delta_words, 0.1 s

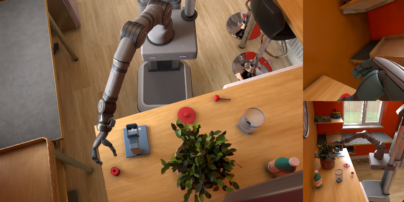R -266 1014 191, 45 49 -75, -87 2 -50, 55, tips 13 6 104, 18 73 106, 4 73 105. Camera 1124, -7 91 40, 100 8 0

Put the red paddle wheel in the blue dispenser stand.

R left 4 down 42 near 4 tipnear 2 cw 3 tipleft 1 open 1t500500500i500500500m500500500
